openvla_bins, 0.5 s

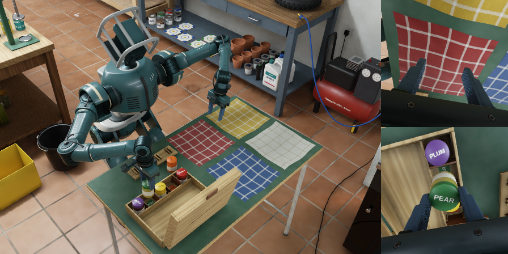R -172 226 1559, 0 75 66, -68 -48 55, 45. L 123 -60 1927, -15 84 53, 68 47 -56, 60. Base. Camera 1333, 0 -76 -65

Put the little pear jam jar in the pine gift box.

128 141 137 128 128 128 81 128 128 128 128 128 128 139 128 128 128
